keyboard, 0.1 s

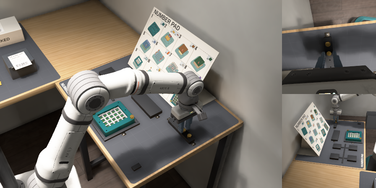R 167 947 813, 0 100 0, -84 0 -54, 23. Camera 985, 0 69 73, 100 0 0

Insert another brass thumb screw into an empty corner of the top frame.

> d1 f2
